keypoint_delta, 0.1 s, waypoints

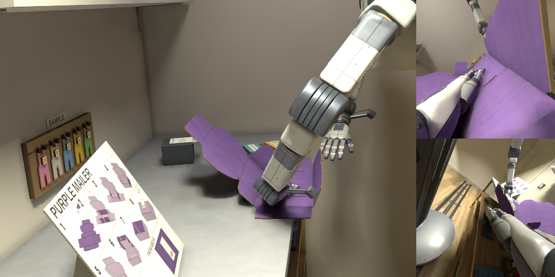R 411 549 1778, -9 97 -21, -37 -23 -90, 29, tips 55 104 74, 27 143 97, 4 153 102, -18 145 97, -40 123 85. L 166 587 1481, 2 90 43, -23 43 -87, 29, tips 53 -105 74, 26 -143 97, 4 -153 102, -18 -145 98, -40 -122 85. Base. Camera 1335, -2 23 97, 100 8 0

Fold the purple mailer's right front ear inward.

R476501505501501505498499497t500500500r500500500l500499501 L502510503489504484491506495t495505509i503507507m500500500r500500500
